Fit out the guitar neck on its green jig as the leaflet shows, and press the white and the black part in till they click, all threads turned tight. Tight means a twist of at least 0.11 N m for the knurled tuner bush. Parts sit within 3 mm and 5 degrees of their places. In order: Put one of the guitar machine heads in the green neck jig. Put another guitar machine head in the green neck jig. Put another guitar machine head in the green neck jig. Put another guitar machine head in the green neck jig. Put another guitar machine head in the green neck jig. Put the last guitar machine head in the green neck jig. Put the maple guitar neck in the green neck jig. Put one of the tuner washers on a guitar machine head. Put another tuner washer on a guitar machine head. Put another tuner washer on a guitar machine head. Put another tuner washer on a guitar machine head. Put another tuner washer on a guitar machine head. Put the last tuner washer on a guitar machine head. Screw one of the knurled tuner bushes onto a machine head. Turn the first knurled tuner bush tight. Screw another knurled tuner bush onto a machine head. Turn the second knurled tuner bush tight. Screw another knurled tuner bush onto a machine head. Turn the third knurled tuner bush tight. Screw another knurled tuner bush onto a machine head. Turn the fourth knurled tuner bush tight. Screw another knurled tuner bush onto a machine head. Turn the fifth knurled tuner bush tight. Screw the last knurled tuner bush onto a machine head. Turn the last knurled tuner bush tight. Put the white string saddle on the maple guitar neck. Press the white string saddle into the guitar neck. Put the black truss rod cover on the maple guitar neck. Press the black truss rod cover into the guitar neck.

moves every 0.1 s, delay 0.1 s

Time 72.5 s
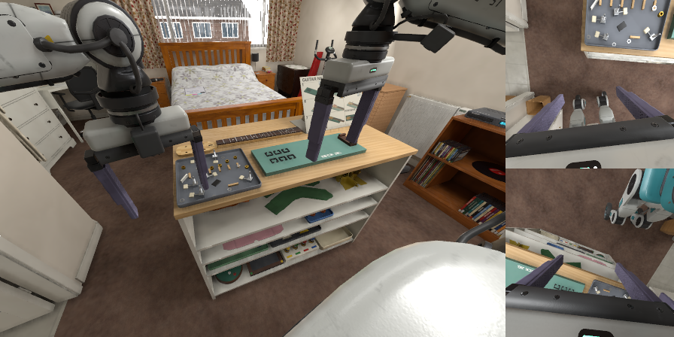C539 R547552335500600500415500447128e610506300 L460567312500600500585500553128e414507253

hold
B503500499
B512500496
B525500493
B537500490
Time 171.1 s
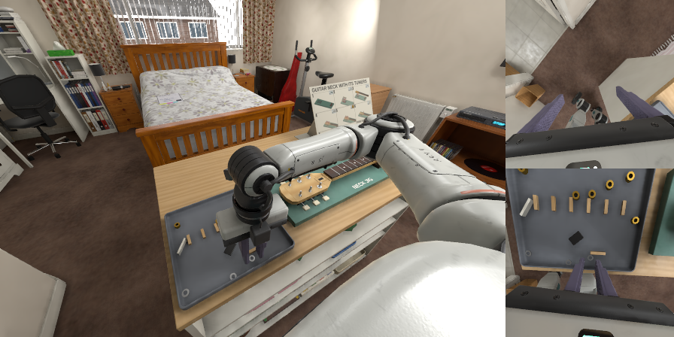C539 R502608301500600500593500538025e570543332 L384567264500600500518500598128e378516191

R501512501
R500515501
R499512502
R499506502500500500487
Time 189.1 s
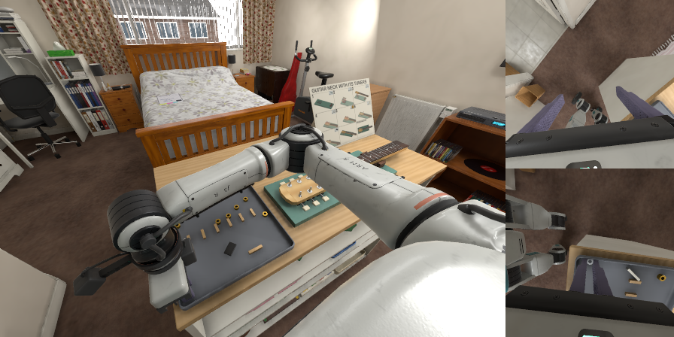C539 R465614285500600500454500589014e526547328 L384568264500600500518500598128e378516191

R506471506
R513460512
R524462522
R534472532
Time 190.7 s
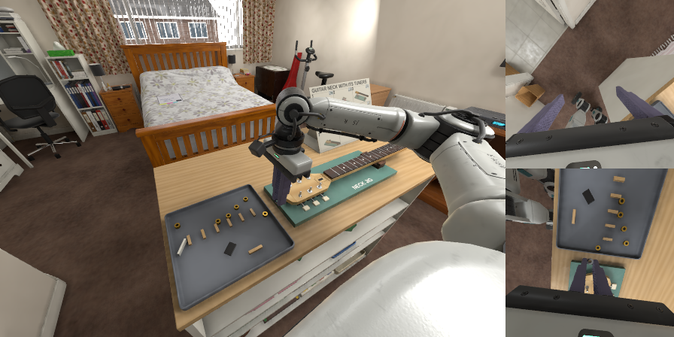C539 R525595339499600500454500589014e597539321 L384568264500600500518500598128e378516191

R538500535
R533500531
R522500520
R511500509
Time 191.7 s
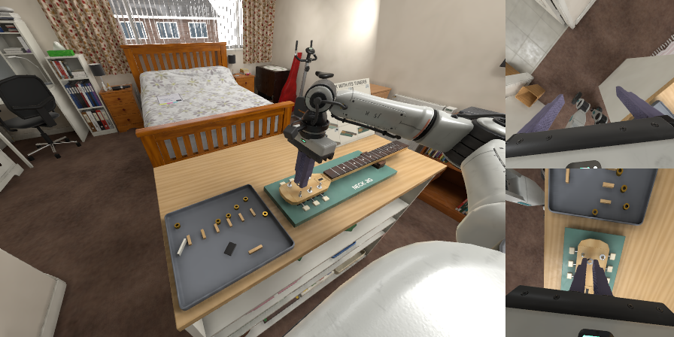C539 R540595352500600500454500589014e605539316 L384568264500600500518500598128e378516191

R501500494
R502503490
R503506487
R502507490
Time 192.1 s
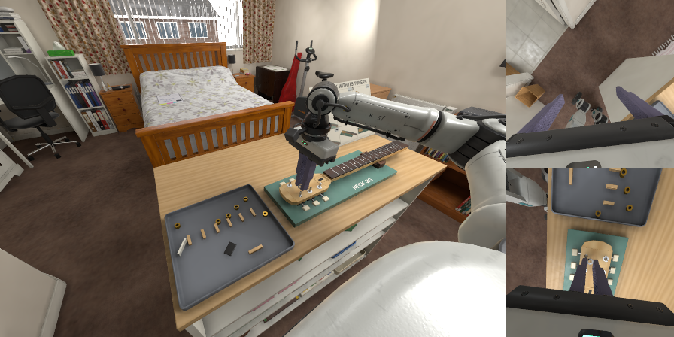C539 R541597348500600500454500589014e607539314 L384568264500600500518500598128e378516191

R501507495
R500508499
R500509500
R500510500
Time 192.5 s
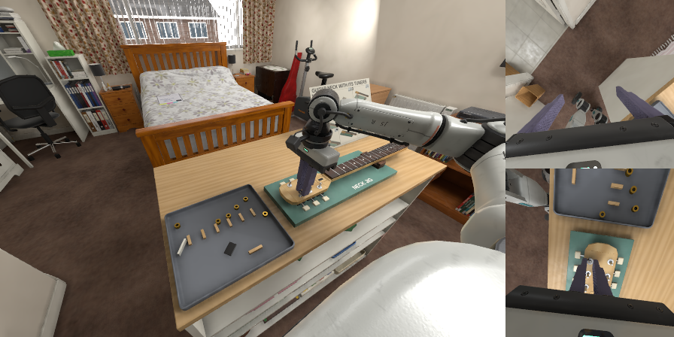C539 R541600347500600500454500589014e608539313 L384568264500600500518500598128e378516191

R500509500
R500506500
hold
hold
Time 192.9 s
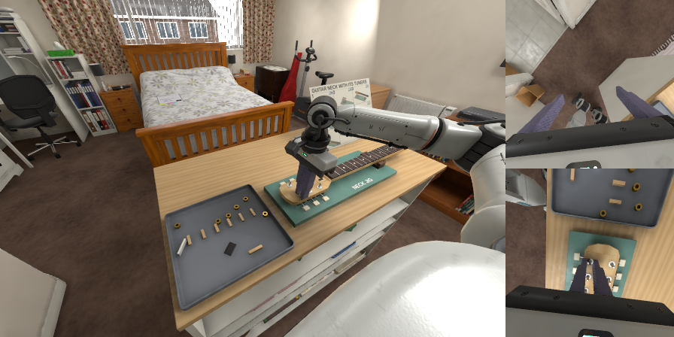C539 R541603347500600500454500589014e608540313 L384568264500600500518500598128e378516191

hold
R500500500500500500512
hold
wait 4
R500496500
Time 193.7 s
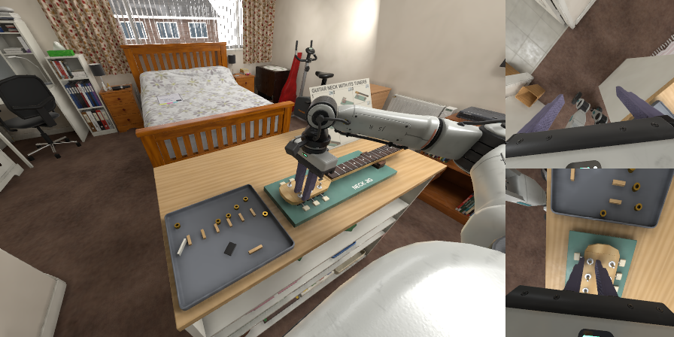C539 R541603347500600500454500589026e608540313 L384568264500600500518500598128e378516191

R500488500
R496483499
R489482496
R477487491e485495513 Le500501500
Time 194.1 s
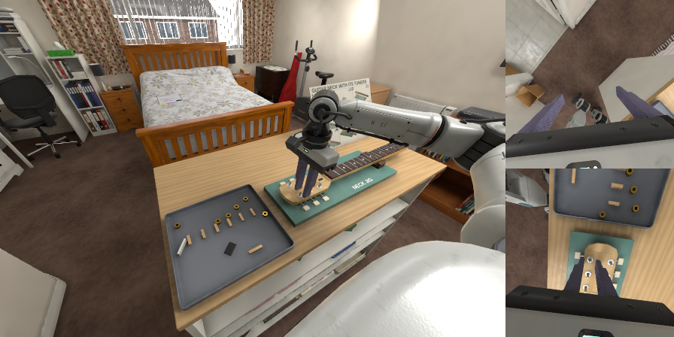C539 R540597347500600500454500589026e606539314 L384568264500600500518500598128e378516191

R463494485
R453503482
R450514481
R457524483
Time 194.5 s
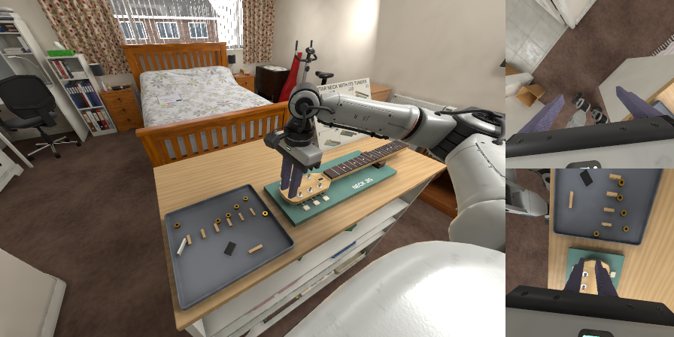C539 R523596340500600500454500589026e593539324 L384568264500600500518500598128e378516191

R468529488
R481526493
R493515497
R499505499
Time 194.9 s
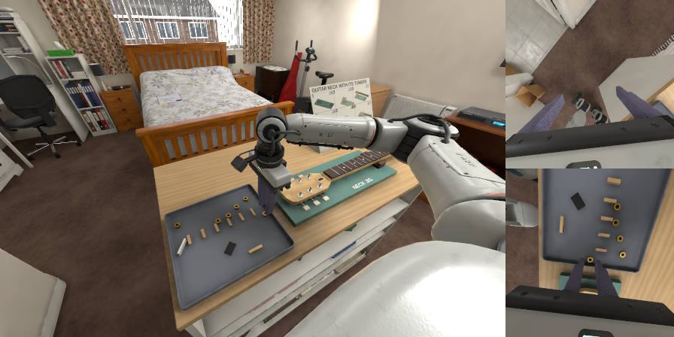C539 R511607336501600500454500589026e585543327 L384568264500600500518500598128e378516191

R501501500
hold
hold
hold
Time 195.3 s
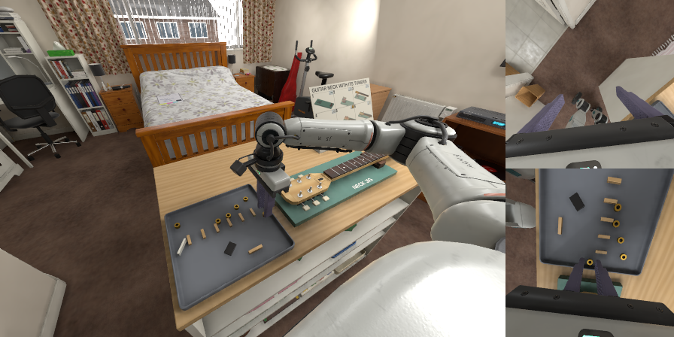C539 R511608336500600500454500589026e585543327 L384568264500600500518500598128e378516191

R500503500
R499507501
R500512501
R500514501
R502510501
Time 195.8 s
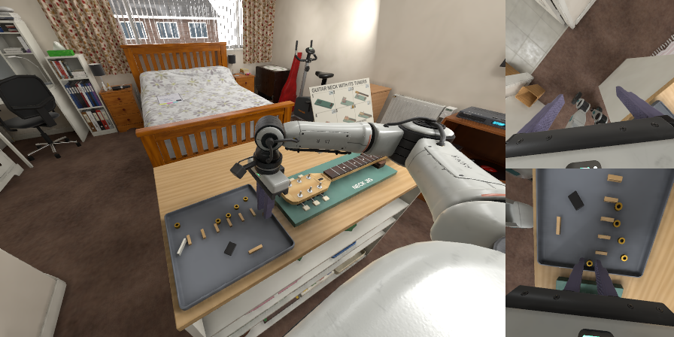C539 R511611336500600500454500589026e585545327 L384568264500600500518500598128e378516191

R502505501500500500474
R501502501
hold
R500501500
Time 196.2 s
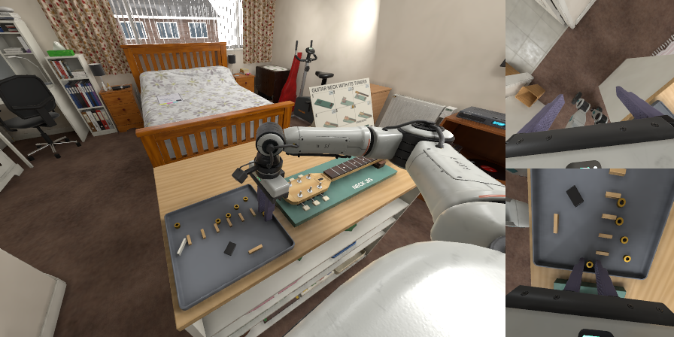C539 R511614336500600500454500589026e586546327 L384568264500600500518500598128e378516191

hold
hold
hold
hold
R500493500
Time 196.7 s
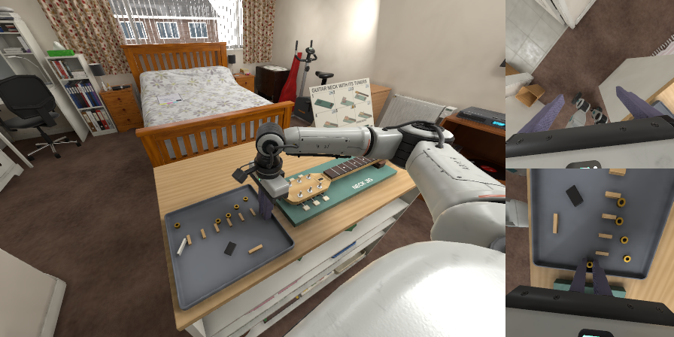C539 R511614336500600500454500589015e586546327 L384568264500600500518500598128e378516191

R501484500
R501470500e501485501
R503461501500497500500e500482501
R511464506500486500500
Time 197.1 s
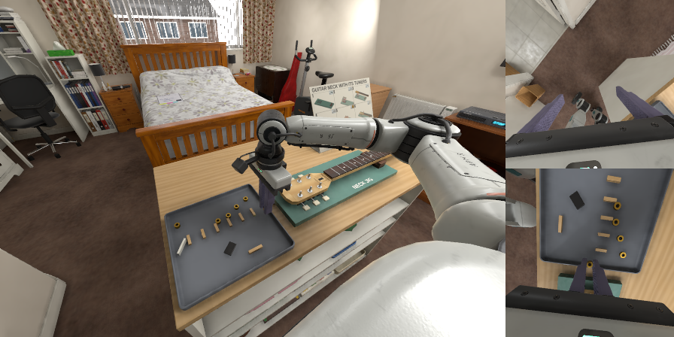C539 R512601337500600500452500588015e586540327 L384567264500600500518500598128e378516191

R522474511499474500500
R534486517499463500500
R541496520500455500500
R543501521501450500500
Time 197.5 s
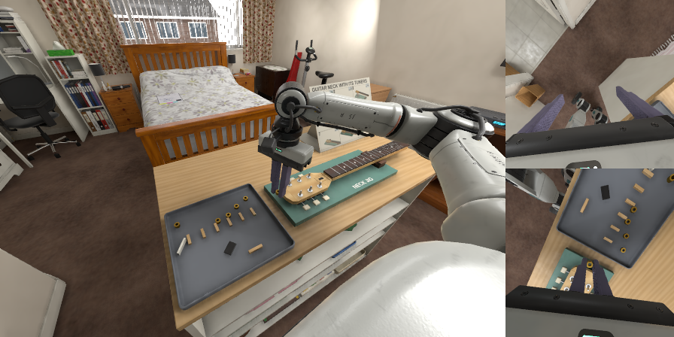C539 R525594343499600499415500553015e597538321 L384567264500600500518500598128e378516191

R544500522501449499500
R544500522500449499500
R543501521500449499500
R539500519501455500500
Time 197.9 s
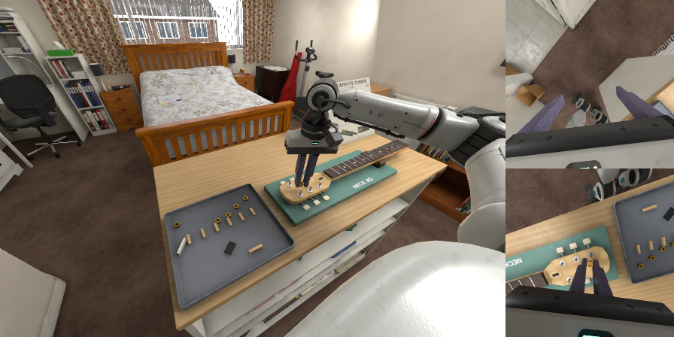C539 R545594352500600499402499479015e608538313 L384567264500600500518500598128e378516191

R532499515501463500500
R520500509501476499500
R508501504500489499500
hold
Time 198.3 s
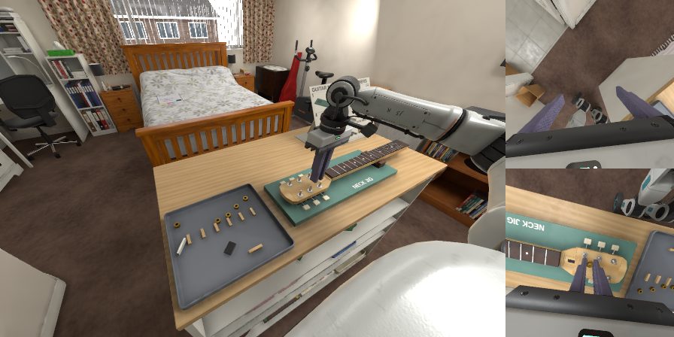C539 R554594357500600500417500445015e611538309 L384567264500600500518500598128e378516191

R500500500
hold
hold
R499500503
R498500507
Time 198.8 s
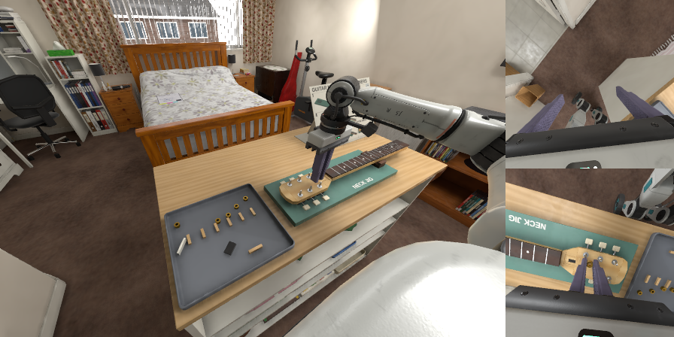C539 R554594357500600500417500444015e611538310 L384567264500600500518500598128e378516191

R497500514501499500500
R497500520e490499511
R497502521e489498512
R497505519e490499509
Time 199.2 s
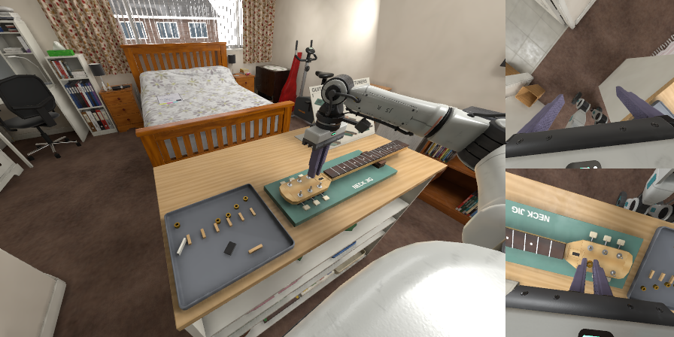C539 R553595365500600500417500444015e607538313 L384567264500600500518500598128e378516191

R498506512501499500500
R499507506
R500509502
R500510500
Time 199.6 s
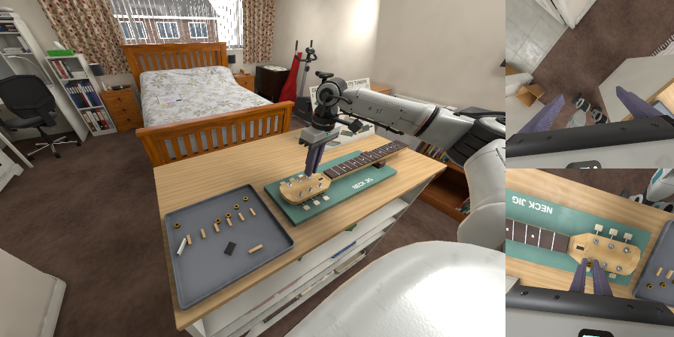C539 R552598368500600501418500443015e605539315 L384568264500600500518500598128e378516191

R500509500
R500507500
R500506500
hold
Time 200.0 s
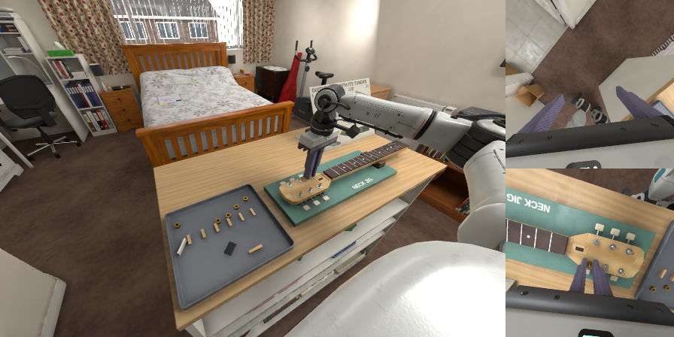C539 R552601368500600501418500443015e606539315 L384568264500600500518500598128e378516191

hold
R500502500499524500500
R499502500499549500500
R499502500500558500500
R499502500500559500500
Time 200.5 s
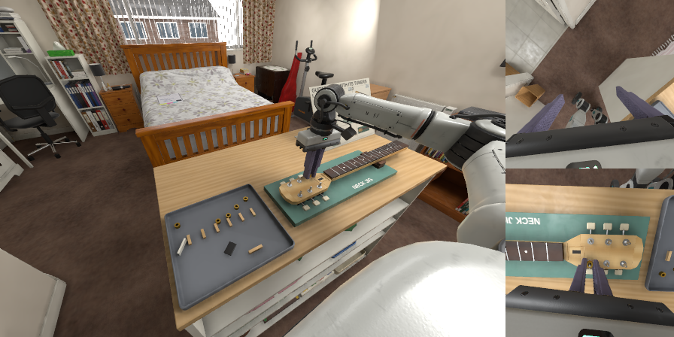C539 R552601368500600500401500485015e605540315 L384568264500600500518500598128e378516191

R499502500500559501500
R499502500500559501500
R499502500500559500500
R499502500500559500500e500498501
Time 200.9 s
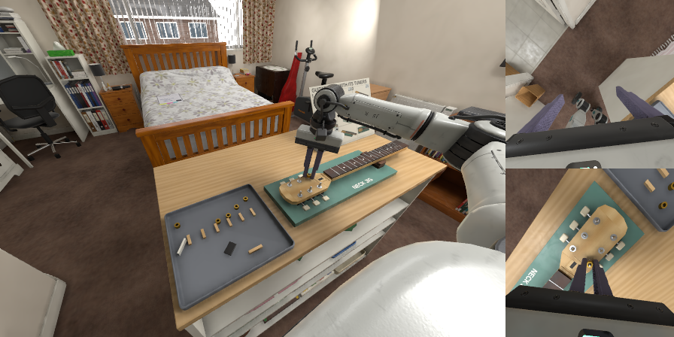C539 R552601368500600500426500567015e605540315 L384568264500600500518500598128e378516191

R499502500500559501500
R500502500500559501500
R500502501500559501500
R500502501500559500500
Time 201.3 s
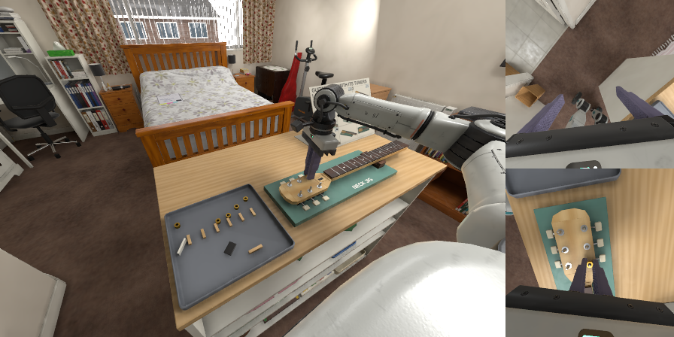C539 R552601368500600500504500600015e605540315 L384567264500600500518500598128e378516191

R500502501500559500500
R500502501500559500500
R500502501500559500500e501498500
R500502501501558500500
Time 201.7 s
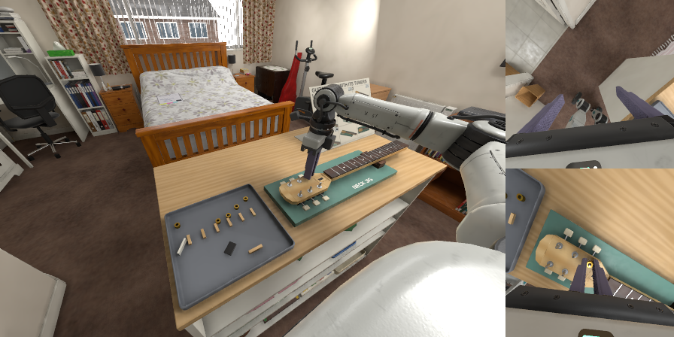C539 R552601369500600500579500561015e605540316 L384567264500600500518500598128e378516191

R500502501501559500500
R500501500500559500500
R501501500500559500500
R501501500500559500500
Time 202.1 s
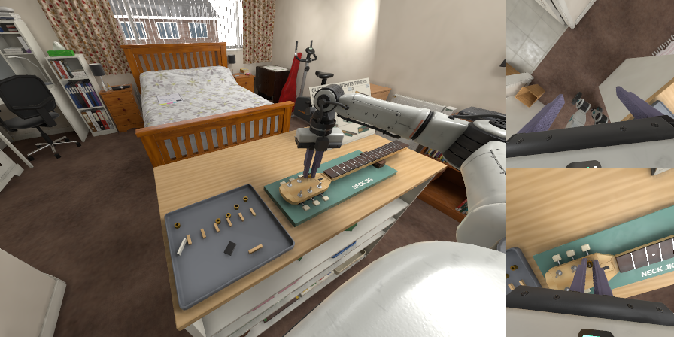C539 R552601368500600500598500478015e605540315 L384567264500600500518500598128e378516191

R501501500500559500500
R500501500500559500500e501498500
R500501500500558500500
R500501500500558500500
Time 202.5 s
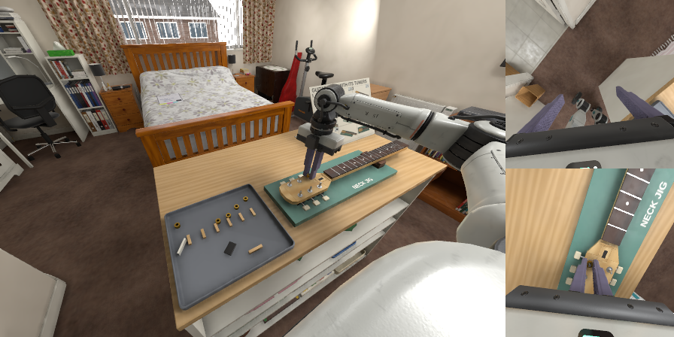C539 R552601368500600500545500410015e605540315 L384567264500600500518500598128e378516191

R500501500500558500500
R500501500500555500510
R500501500500539500500
hold
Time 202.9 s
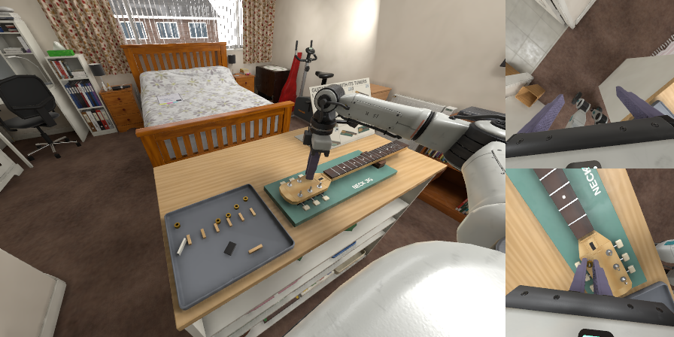C539 R552601368500600500465500406015e605540315 L384567264500600500518500598128e378516191

R500501500500484500500
R499501500500457500500
R499500500500444500500e500497501
R500499500500441500500
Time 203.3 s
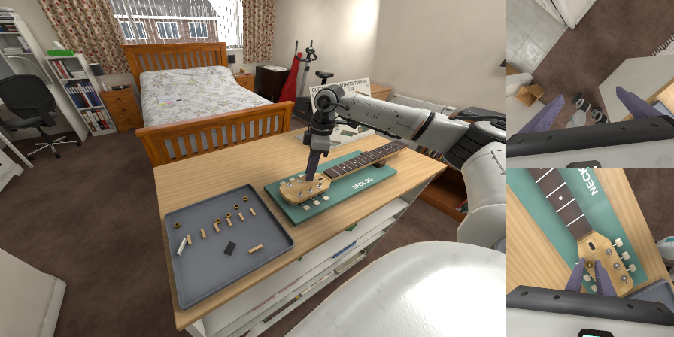C539 R552602368500600500499500400025e605540315 L384567264500600500518500598128e378516191

R500499501500441500500
R500501500500442500500
R500500500500442500500
R500500500500442500500
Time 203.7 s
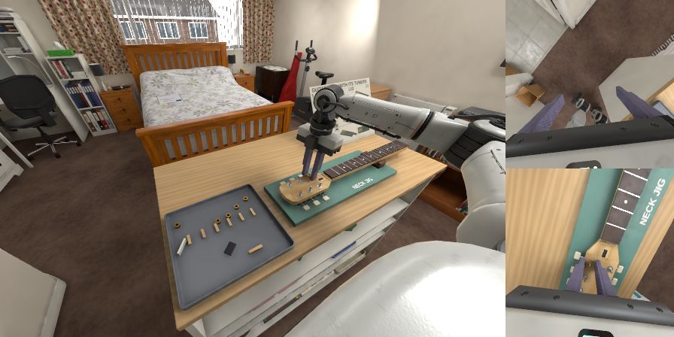C539 R552602368500600500576500435025e605540315 L384568264500600500518500598128e378516191

R500500500500442500500
R500500500500442500500
R500500500500442500500
R500500500500442500500e501498500
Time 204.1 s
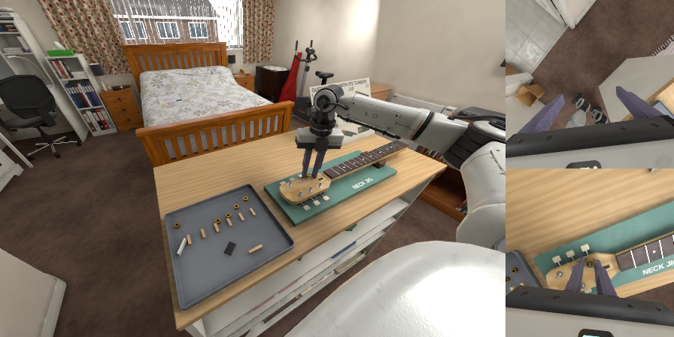C539 R552601368500600500598500517025e605540315 L384568264500600500518500598128e378516191

R500500500500441500500
R500499500500441500500
R500500500500442500500
R500500500500442500500
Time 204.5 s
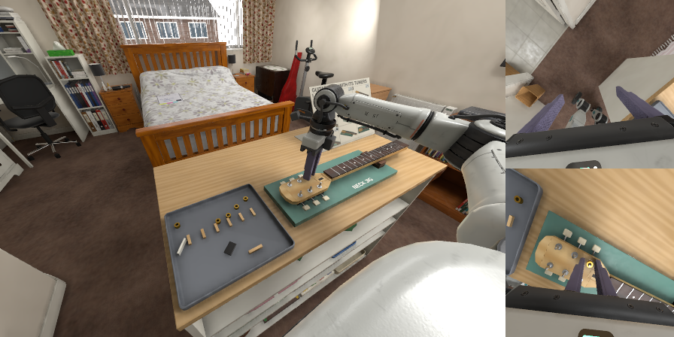C539 R552601368500600500549499587025e605540315 L384567264500600500518500598128e378516191

R500500500500442500500
R500500500500442500500e501498500
R500500500500442500500
R500499500500442500500
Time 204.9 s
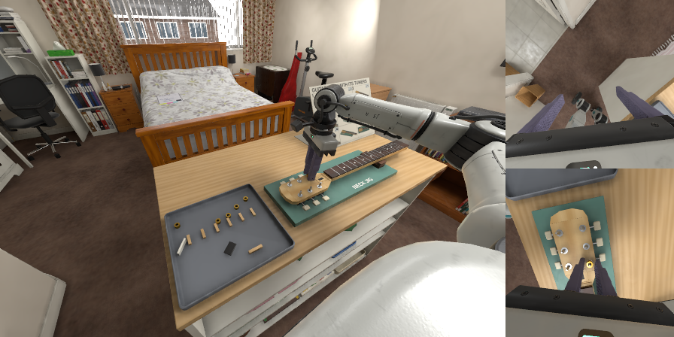C539 R552601368500600501465499594025e605539315 L384567264500600500518500598128e378516191

R500500500500442500500
R500500500500442499500
R500500500500442499500
R500500500500441500500e500498501
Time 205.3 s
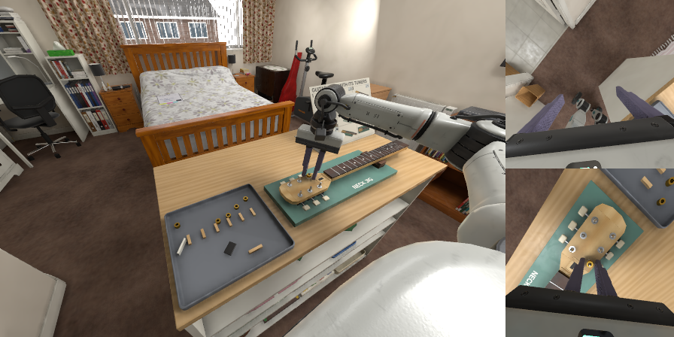C539 R552601368500600501406500533025e605540315 L384567264500600500518500598128e378516191

R500500500500441500500
R500500500500445500475
R500500500500462499500
R500500500500480499500
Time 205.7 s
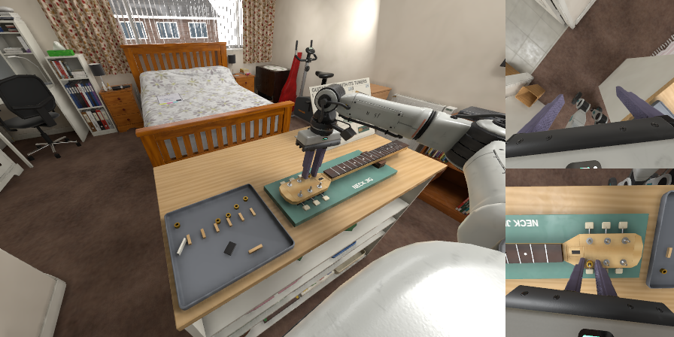C539 R552601368500600500412500453025e605539315 L384567264500600500518500598128e378516191

R500500500500492500500
hold
hold
R500500500500500500500
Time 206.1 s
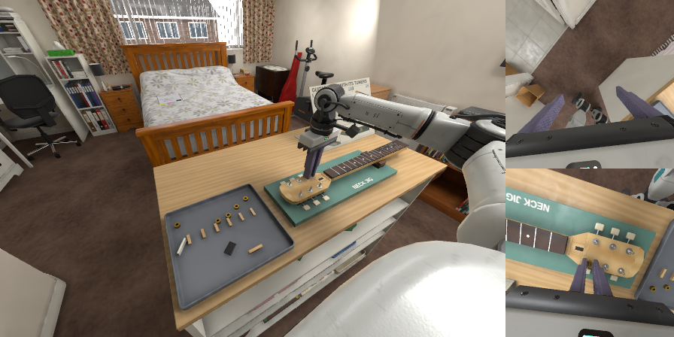C539 R552601368500600500418500443014e605539315 L384567264500600500518500598128e378516191

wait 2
R500500500500524500500
R500500500500549500500
R500500500500558500500
R500500500500558500500e501498500
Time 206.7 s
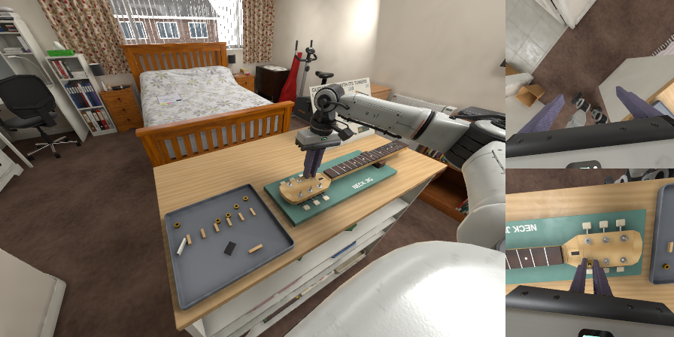C539 R552601368500600500400500497014e605540315 L384567264500600500518500598128e378516191

R500500500500558500500
R500500500500558501500
R500500500500558501500
R500500500500558500500
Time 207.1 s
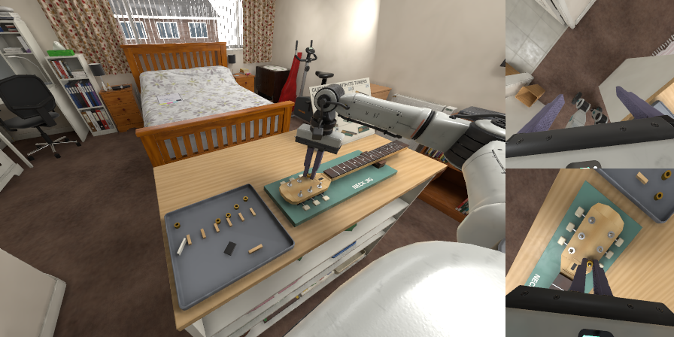C539 R552601368500600500433500575014e605540315 L384567264500600500518500598128e378516191

R500500500500559500500
R500500500500559500500
R500500500500558500500e501497500
R500500501501558500500
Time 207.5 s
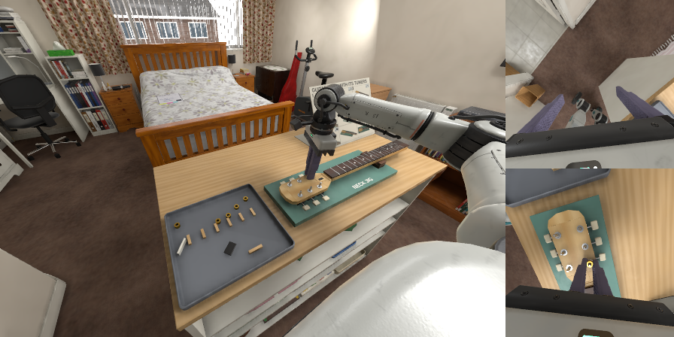C539 R552601368500600500515500599014e605540315 L384567264500600500518500598128e378516191

R500500501501558500500
R500500500500558500500
R500500500500558500500
R500500500501559500500
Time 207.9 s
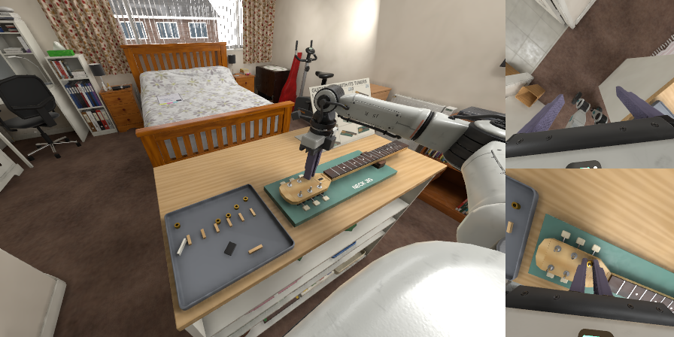C539 R552601368500600500586500552014e605540315 L384568264500600500518500598128e378516191

R500500500501559500500
R500500501500558500500
R500500501500558500500e500498501
R500500500500558500500
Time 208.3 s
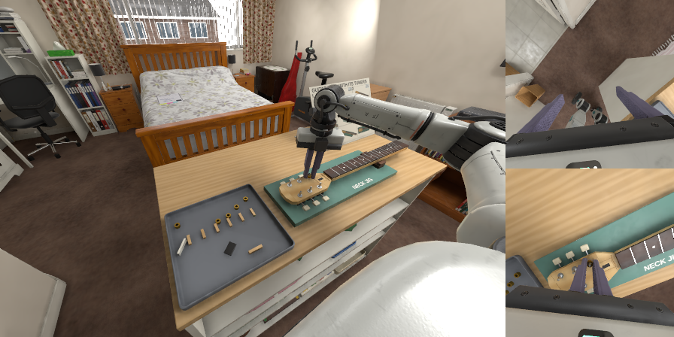C539 R552601368500600500594500467014e605540315 L384568264500600500518500598128e378516191

R500500500500558500500
R500501500500558500500
R500501500500558500500
R500501500500559500500
